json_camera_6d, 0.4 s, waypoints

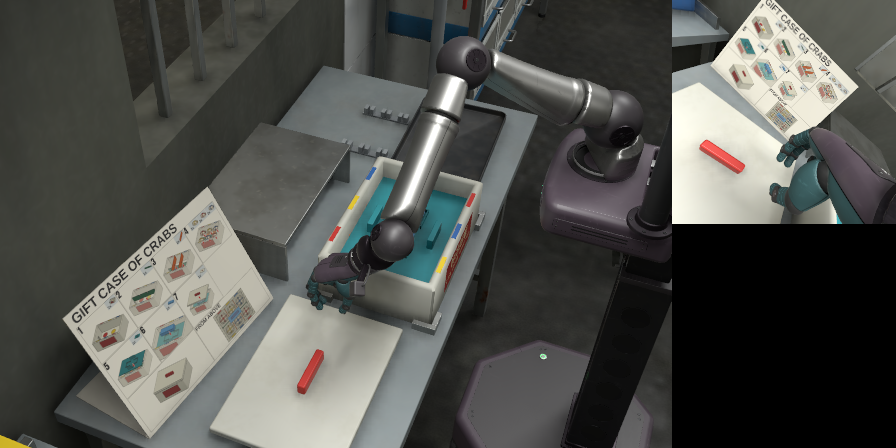R -8 160 1686, 1 72 69, -93 -25 28, 30, tips 15 24 124, 23 69 125, 7 70 126, -10 40 66, -21 39 60. Base. Camera 1429, 0 -73 -69
{"arm": {"position": [-0.008, 0.160, 1.686], "rotation": [-0.376, 0.642, -0.668, -0.926, -0.252, 0.280], "gripper": 0.030, "thumb": [0.015, 0.024, 0.124], "index": [0.023, 0.069, 0.125], "middle": [0.007, 0.070, 0.126], "ring": [-0.010, 0.040, 0.066], "little": [-0.021, 0.039, 0.060]}, "base": [0.000, 0.000, 0.000]}

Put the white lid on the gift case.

{"arm": {"position": [-0.052, 0.234, 1.647], "rotation": [-0.376, 0.639, -0.671, -0.927, -0.258, 0.273], "gripper": 0.031, "thumb": [0.015, 0.024, 0.124], "index": [0.023, 0.070, 0.126], "middle": [0.006, 0.069, 0.126], "ring": [-0.010, 0.040, 0.066], "little": [-0.021, 0.039, 0.060]}, "base": [0.000, 0.000, 0.000]}
